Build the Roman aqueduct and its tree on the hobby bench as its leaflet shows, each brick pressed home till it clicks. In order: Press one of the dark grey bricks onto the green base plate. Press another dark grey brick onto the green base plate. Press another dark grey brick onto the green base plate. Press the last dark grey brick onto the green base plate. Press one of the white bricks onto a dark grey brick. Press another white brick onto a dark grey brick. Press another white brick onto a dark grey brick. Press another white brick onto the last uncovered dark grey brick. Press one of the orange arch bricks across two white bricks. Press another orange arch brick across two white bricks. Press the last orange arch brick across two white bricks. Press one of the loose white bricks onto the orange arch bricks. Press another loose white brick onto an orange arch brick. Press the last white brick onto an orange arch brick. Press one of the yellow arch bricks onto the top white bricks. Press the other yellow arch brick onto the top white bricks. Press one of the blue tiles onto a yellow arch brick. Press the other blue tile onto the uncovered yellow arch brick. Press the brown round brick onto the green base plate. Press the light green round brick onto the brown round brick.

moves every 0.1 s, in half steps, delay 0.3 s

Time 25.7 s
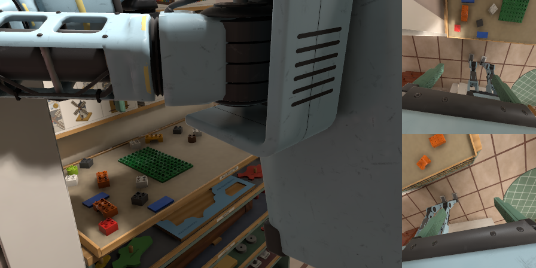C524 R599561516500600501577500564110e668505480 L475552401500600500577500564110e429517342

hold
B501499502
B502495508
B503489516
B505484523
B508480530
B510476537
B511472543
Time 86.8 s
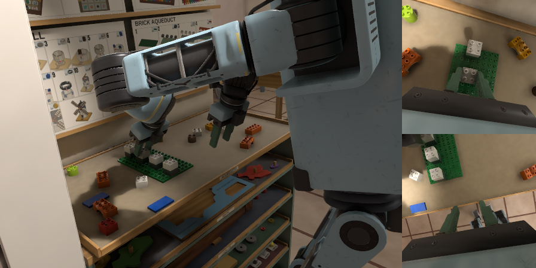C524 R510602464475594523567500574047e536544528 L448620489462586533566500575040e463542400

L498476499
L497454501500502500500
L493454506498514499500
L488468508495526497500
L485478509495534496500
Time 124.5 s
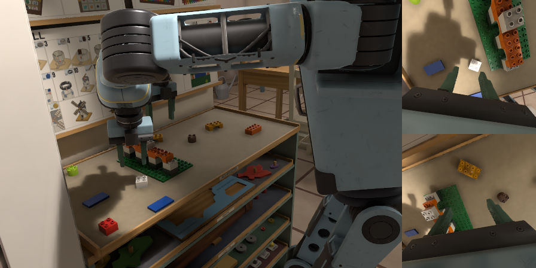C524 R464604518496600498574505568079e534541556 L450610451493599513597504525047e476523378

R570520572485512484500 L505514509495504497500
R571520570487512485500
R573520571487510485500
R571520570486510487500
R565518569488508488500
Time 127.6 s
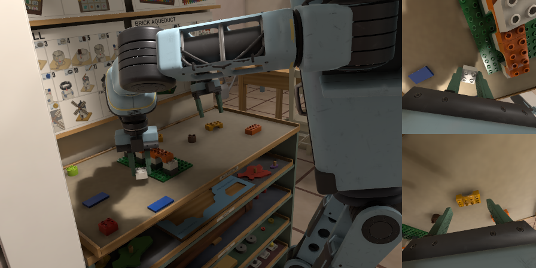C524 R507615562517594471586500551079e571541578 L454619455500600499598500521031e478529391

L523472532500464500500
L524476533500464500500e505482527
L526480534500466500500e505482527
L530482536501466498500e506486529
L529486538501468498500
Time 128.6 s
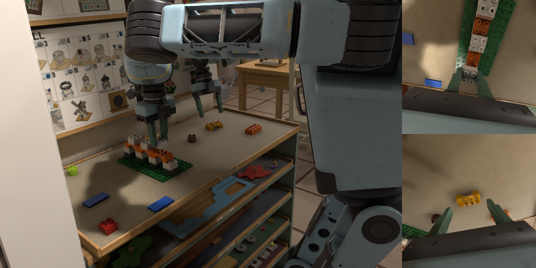C524 R507615562517594471586500551079e571541578 L466605472500600499566501575031e480520403

hold
L500502500498500499500
L498508504489500499500
L497512505483498499500
L499514506
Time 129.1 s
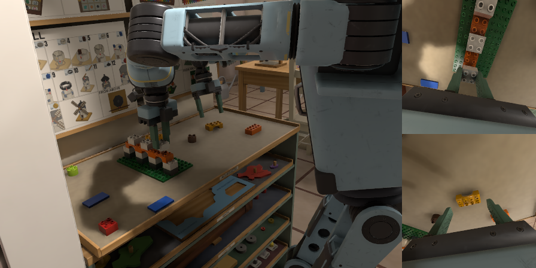C524 R507615562517594471586500551079e571541578 L467607473500600499565501576031e480521404

L499512502
L503506495
L506506492
L502506490
L496506489
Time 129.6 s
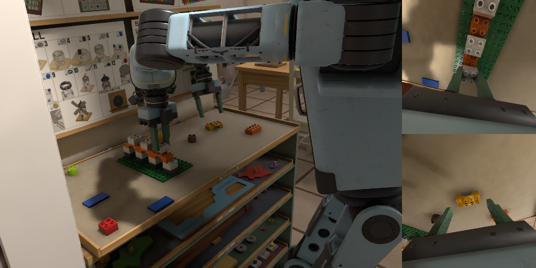C524 R507615562517594471586500551079e571541578 L467610474501600492565506576031e483524410

L496506489506500501500
L495510491513500501500
R498498499 L498516495511500501500
L498524495
L498524495
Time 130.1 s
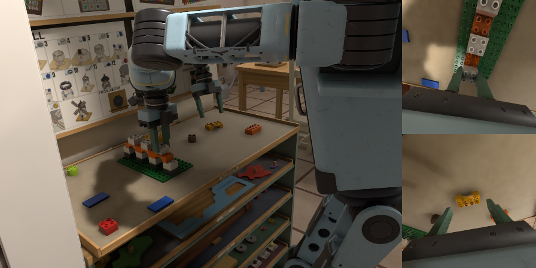C524 R507615562517594471586500551079e571541578 L467610472500600496565503576031e481524407

hold
hold
hold
R502524492500498500500 L499512497
R507548485 L500502500500500500500
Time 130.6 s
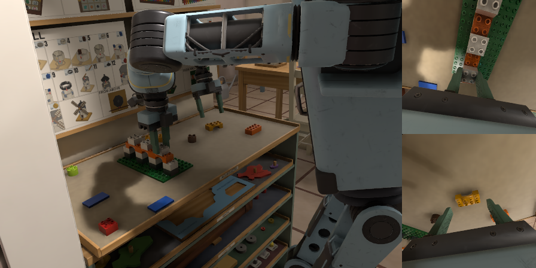C524 R507615562517594471586500551079e571541577 L467611472500600500565500576031e481525404

R509548486 L500500500
R505534489
R503520493
hold
hold
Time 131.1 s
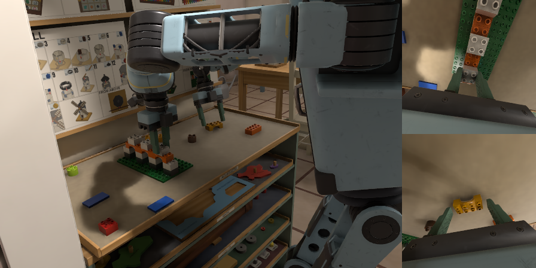C524 R508624559518594471586500552079e571544577 L467611472500600500565500576031e480524404

R502502501500500500460 L500500500500500500516
R502502501500500500460
R500500500500500500460
R500500500500500500490
R500496500500500500490e497492501 L500496500
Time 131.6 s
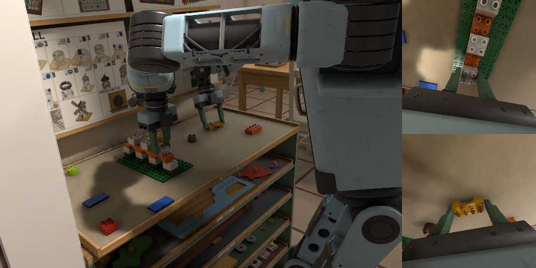C524 R509625558517594471586500552063e571545576 L467611472500600500565500576043e480524404

R496476498500500500490 L499474497e499476497
R487452494500502500500 L492450490
R476442471503512499500 L472450461
R462444448504522500500 L452462432
R456458433504528500500 L440482415e485484427
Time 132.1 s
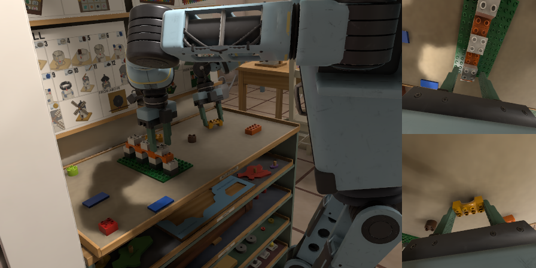C524 R508622558517594471586500551063e571543577 L466606472500600500565501576047e480522403

R457472430504532500500 L437496412e489492429
R459482431504534502500 L437504412e492500432
R459484431504536502500 L436506413e494504436
R459484431504536502500 L439506417e498506442
R459486431504536502500 L445506424e500506452
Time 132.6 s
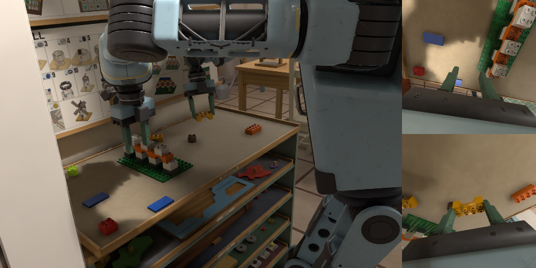C524 R498610543510595472596499529063e566541576 L452600452500600500565500576047e477516387

R458486428501536503500 L459504441e502504466
R460488429499536502500 L474506461500500500500e501506478
R461486431499536502500 L486502483
R459488431499536502500
R457486430499536502500
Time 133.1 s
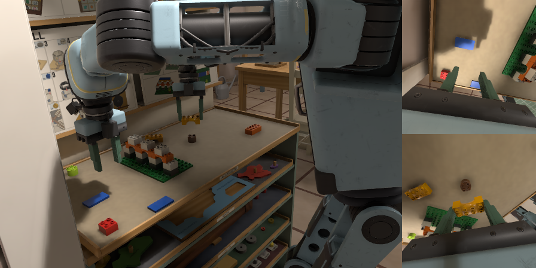C524 R486606523498596472600500495063e557543572 L438601432500600500565500576047e476517372

R460486429497536501500 L500500500
R460484429497536503500
R457484430497536503500e455500464
R457486430497534503500
R458488428495534502500
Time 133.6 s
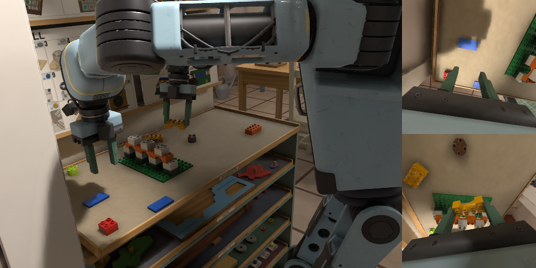C524 R475602503488596473592501461063e546545564 L437601430500600500565500576047e477518371

R458492424495528502500
R460496429497520503500
R472510450
R486520474
R495516491
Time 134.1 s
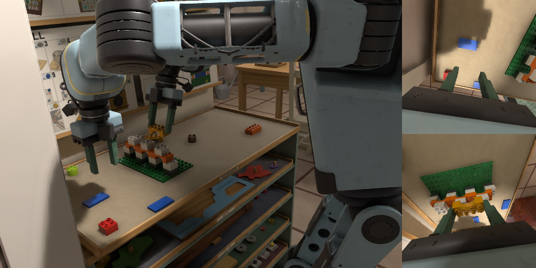C524 R464598483478594474577500436063e533546552 L437602431500600500565500576047e477518371

hold
hold
hold
R502506496505502498500
R503510495512502497500
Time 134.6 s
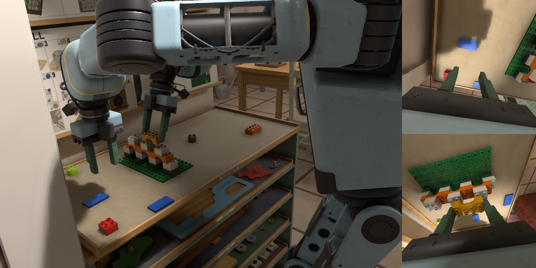C524 R461601478477594474575500434063e529548546 L437601431500600500565500576047e477518371

R502512496
R501510498
R498508504
R495504506
R498504510
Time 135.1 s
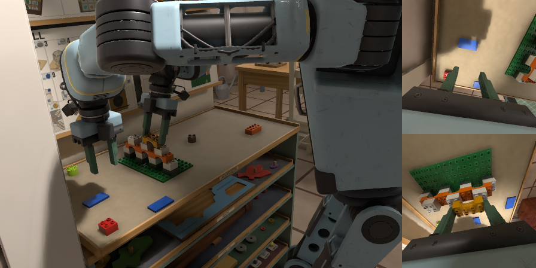C524 R461603477478596480575503434063e527548543 L437601430500600500565500576047e477518371

R502504510
R505506509495500502500
R503508508489500504500
R504518506493500501500
R503526503498500499500
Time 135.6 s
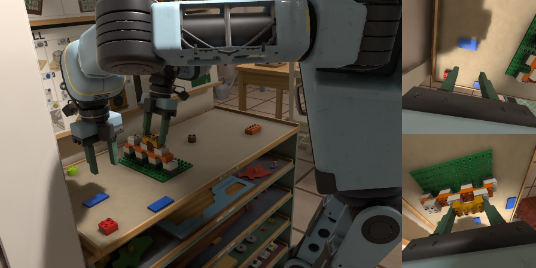C524 R461604478478595479575502434063e527548544 L437602430500600500565500576047e477518371

R503526503
hold
hold
hold
R502512501501500498500
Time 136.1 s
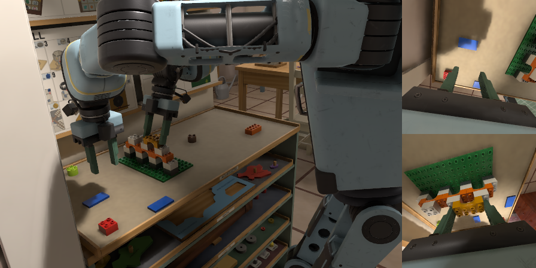C524 R461605478476593473575500434063e530550546 L438602430500600500565500576047e477518371

R500504500500500500516
R500502500
hold
R500498500
R500494500
R499474502
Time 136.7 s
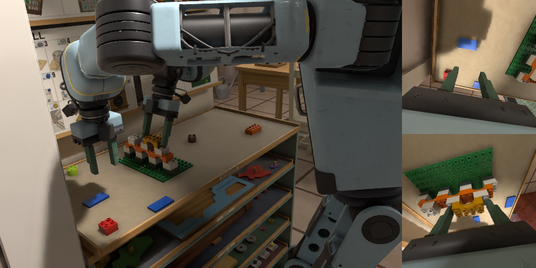C524 R461605478476593473575500434079e530550546 L437602431500600500565500576047e476518371

R499456506
R499462522503490503500
R499480537507478508468
R499492537510472511500
R499502530512470512500
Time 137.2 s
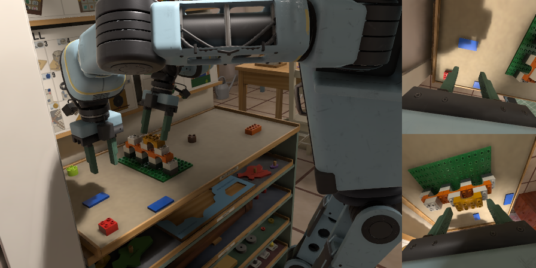C524 R461599479475593473575501434079e530548547 L437601430500600500565500576047e477518371

R497506525512470512500
R497506525512470512500
R498506523513468510500
R497508525513468510500
R497508525512470512500
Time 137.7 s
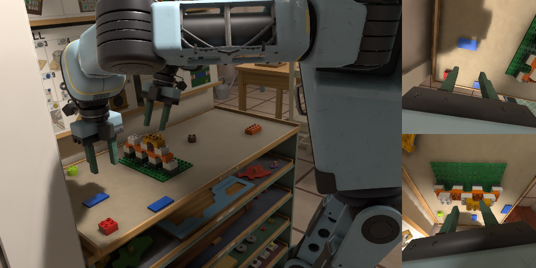C524 R461597488473593476588514455047e533545553 L437601431500600500565500576047e477518371

R498508523512470512500
R498510523513468510500
R499510522515468511500
R499510522515470511500
R498510523515470511500
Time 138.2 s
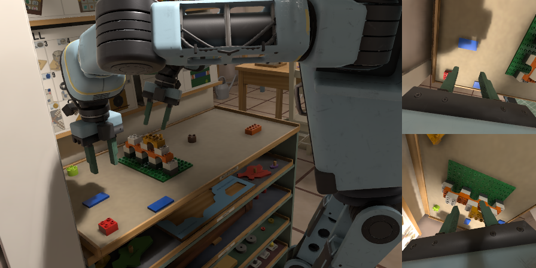C524 R460599495469593478595529486047e536544556 L437601431500600500565500576047e477518371

R498510523514470509500
R498510523514470509500
R498510523516470509500
R498510523516468509500
R498510523516468509500e507488510
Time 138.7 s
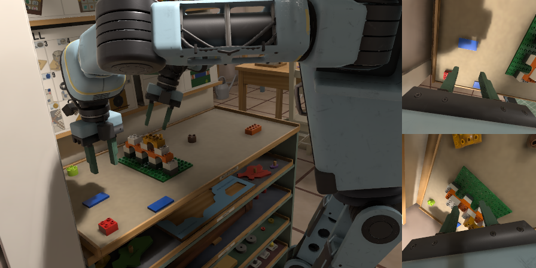C524 R459602501466592481591538519047e538543559 L437601431500600500565500576047e477518371

R498510523516470509500
R498508523516470509500
R498510523516470509500
R499510522516470509500
R498510523518470508500
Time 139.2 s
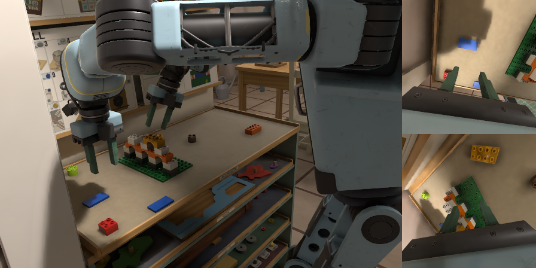C524 R459604507462591484577540550047e540540561 L437601431500600500565500576047e477518371

R498508523518470508500
R498510523516470508500
R498510523516470508500
R498510523518470508500
R498508523518470508500
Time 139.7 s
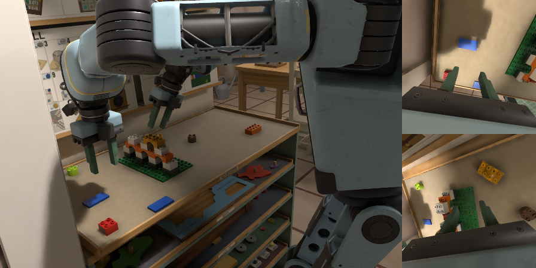C524 R458607514459590488554535576047e542540563 L437601430500600500565500576047e477518371

R498508523518470508500
R499510522519472507500
R499510522519472507500
R498510523519470507500
R497510525519470507500
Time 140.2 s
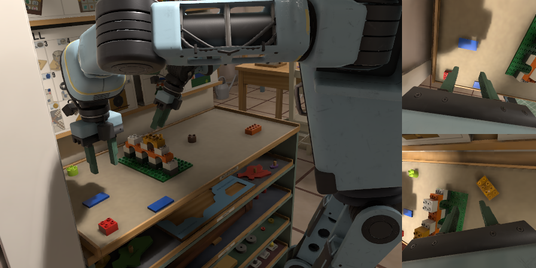C524 R458609520455589490527524593047e545539565 L437601430500600500565500576047e477518371

R497512530519470507500
R499514535519472507500
R499514537514480504500
R498514532506490501500
R497510521
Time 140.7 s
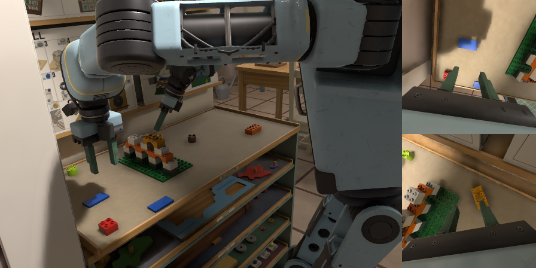C524 R457612527451587493498507600047e546538567 L437601430500600500565500576047e477518371

R499504506
hold
hold
R486520498501500503500
R471542496
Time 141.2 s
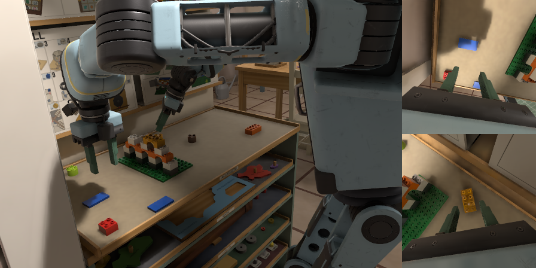C524 R456615534451587494488500599047e548538568 L437601431500600500565500576047e477518371

R472544494
R478532496
R490518498
R498506499
hold
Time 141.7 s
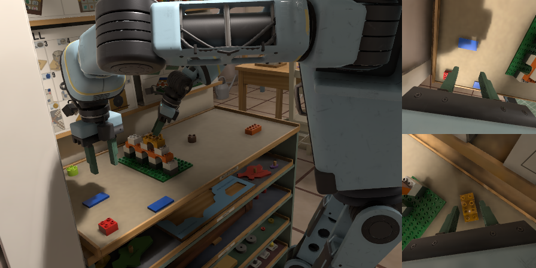C524 R451623533450586494488500599047e544542564 L437602431500600500565500576047e477518371

R500500500500500500460
R500500500500500500460
R500500500500500500460
R500500500500500500469
R501496498
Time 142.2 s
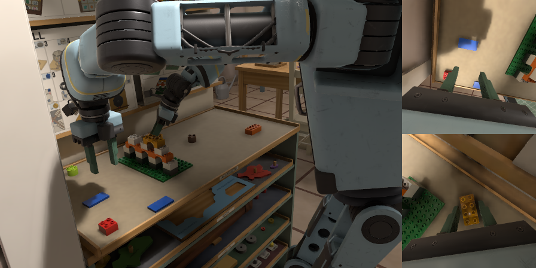C524 R450624533450586494488499599036e542543562 L437601431500600500565500576047e477518371

R506474496500502500500
R510448492500506500500e506468516
R508440477499516497500
R505448460499528493500
R498458451501534494500
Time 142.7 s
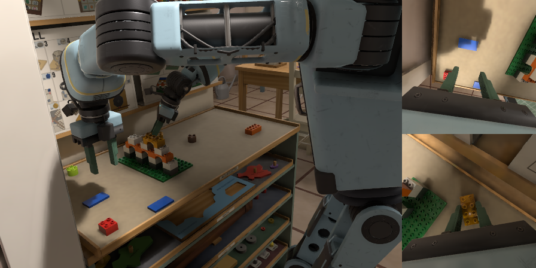C524 R451620532449586495489500599031e543542563 L437602431500600500565500576047e477518371

R494464447500536496500
R495468445499536497500
R493472444501538498500
R492476441503538499500
R492478441502536501500
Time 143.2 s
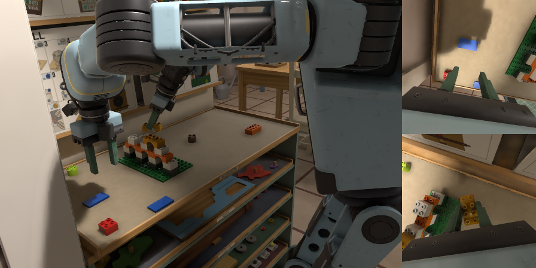C524 R452607520454588508518500598031e538536560 L437602430500600500565500576047e477518371

R491478443501536503500
R491478443503536503500
R492480437502534505500
R490484436502530505500
R492500450503518503500
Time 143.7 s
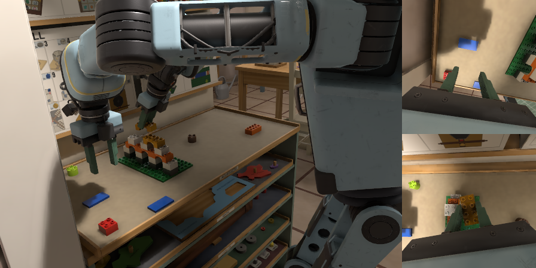C524 R450601504459588525551500586031e525536547 L437601430500600500565500576047e477518371

R496514470
R499514488
hold
R500502500498500499500
hold
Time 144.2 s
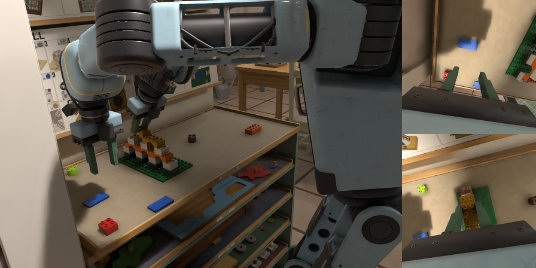C524 R448600491462586534566500575031e517538532 L437602430500600500565500576047e477518371

hold
R502504501493500501500
R502508501486502502500
R502510501
R501510498
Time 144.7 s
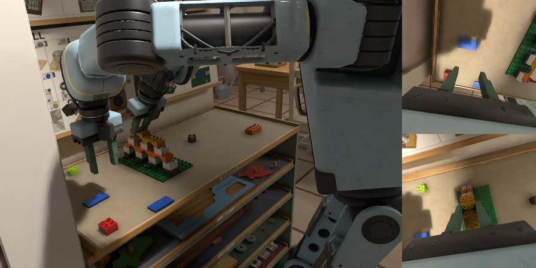C524 R448601491462586532566501575031e517538531 L437601430500600500565500576047e477518371

R503508495
R506506492
R502506490
R498506490
R498506490503498497500
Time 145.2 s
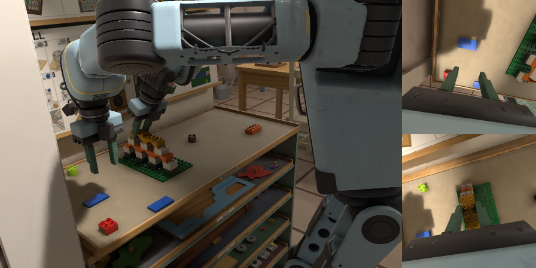C524 R448602491461587528567506574031e519540533 L438601430500600500565500576047e477518371

R496508494511500496500
R497518497508500497500
R497526497
R499524497
hold
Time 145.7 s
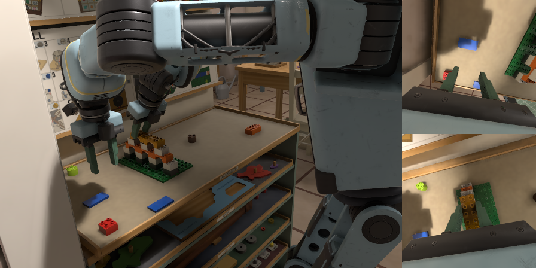C524 R448603489462587533567501575031e517540530 L438601431500600500565500576047e477518371

hold
hold
R500512500500500500500
R502502501500500500516
R502500501
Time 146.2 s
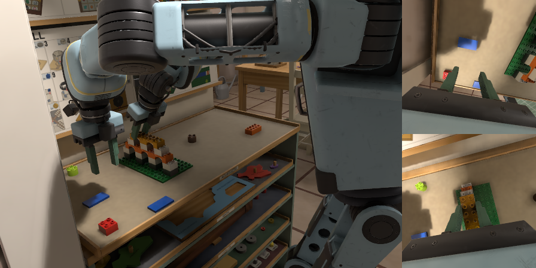C524 R448604489462586534566500575031e517540529 L438602430500600500565500576047e477518371

R500498500
hold
R500494500 L500502500500498500500
R502476501 L494510504500486500500
R502452505500498500500 L490514507497474501500
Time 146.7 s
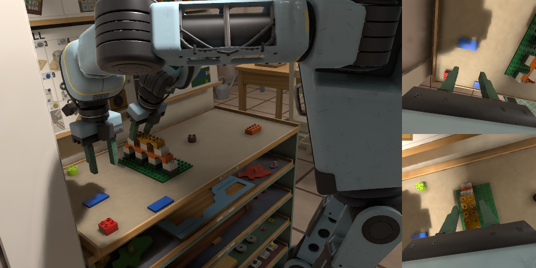C524 R448603489462586534566500575047e517540529 L437601430500600500565500576047e476518371

R505446518496492489500 L492514507497468503500
R512456527492486479500 L493512506497466503500
R515468535491482476500 L493510506498464504500
R516474538489478475500 L493510506498464504500e499498517
R517478539488476473500 L492510503498464504500
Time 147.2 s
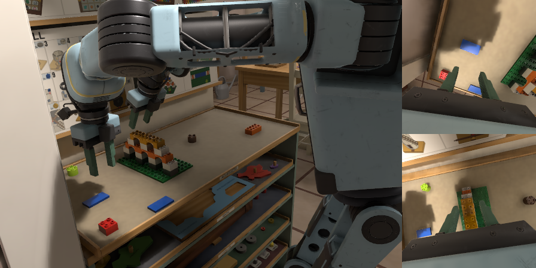C524 R449593492465589530563498577047e517535533 L436604432499600498548502587047e476519374

R517478541486478474500 L494508504498464504500
R517480541485478475500 L494510504498464504500
R518484543485476475500 L493510506498464504500
R518484543485476475500 L493510506498464504500
R518484543486478478500 L494510504497464505500
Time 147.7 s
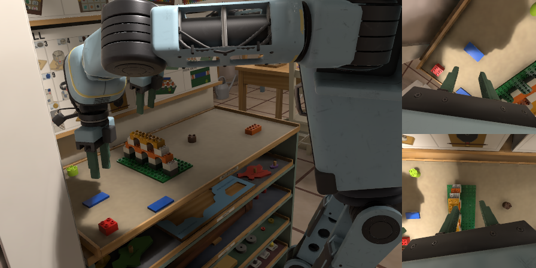C524 R454586503483597514545495589047e522529543 L434606433496600496515505599047e476520378

R515484540489484486500 L492510503497464505500
R510488535494492493500 L491510505499464506500e502502521
R504494520 L493510506499464506500e502500521
R502498505 L494508504500464504500
L494510504500464504500
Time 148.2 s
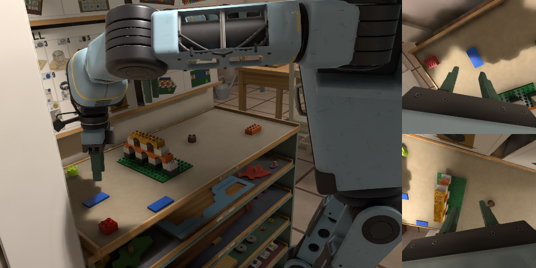C524 R458582514499600500526500597047e526528550 L431609434494599492480507598047e476522382

L493508506499464506500
L494510504499464506500
L494510504499464506500
L491510505499464506500
L491510505501466507500
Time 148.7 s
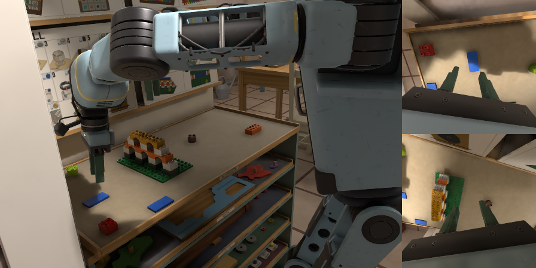C524 R459581516500600500526500597047e527527551 L430611435492599489447505585047e477523387

L490514507501472507500e505508522
L489516510500480504500e507512528
L492510507499490502500
hold
hold
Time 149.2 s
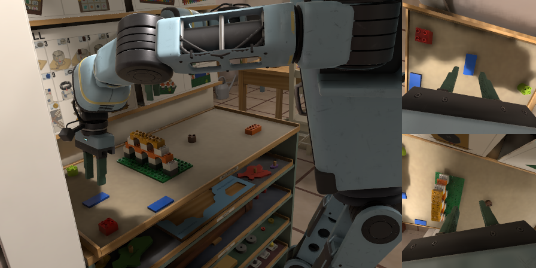C524 R459581516499600500526500597047e527527551 L427614437489598486424501565047e478526391

hold
L498518495
L496536489502500501500
L496548489
L493546490
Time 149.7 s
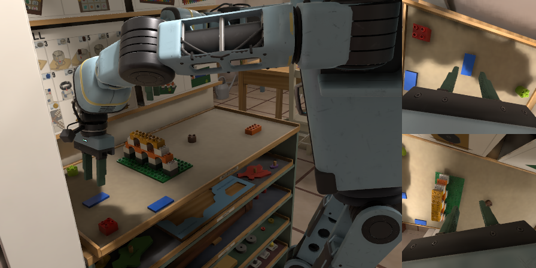C524 R459581516500600500526500597047e527527551 L426615437489598485422501562047e478527394

L496540494
L499526497
L500512500e504518500
Le503512499
hold
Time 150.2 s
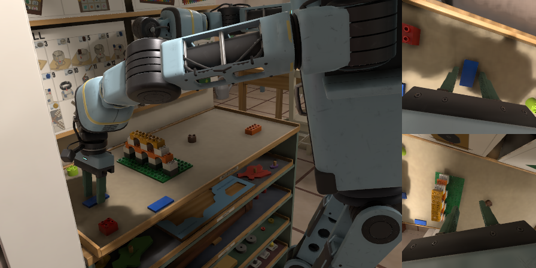C524 R459581516500600500526500597047e527527551 L425627435489598486422500562047e479536395

L500502500500500500460
L500502500500500500460
L500500500500500500461
hold
L500496500
